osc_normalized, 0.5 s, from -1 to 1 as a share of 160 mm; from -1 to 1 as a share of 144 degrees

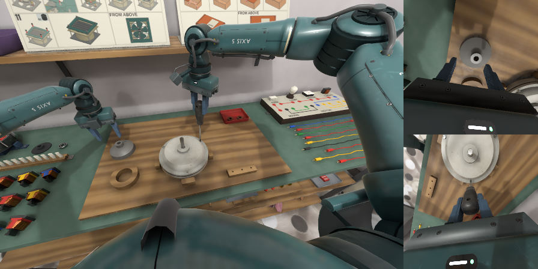R 514 -101 242, 0 0 -100, 74 68 0, 31. L 583 274 120, 1 0 -100, 9 -100 0, 64. Base. Camera 109 -18 518, 70 -16 -70, -22 -98 0

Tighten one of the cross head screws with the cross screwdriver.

[0.003, 0.001, -0.001, 0.000, 0.000, -0.133, 0.61, 0.000, 0.000, 0.000, 0.000, 0.000, 0.000, -0.16, 0.000, 0.000, 0.000]
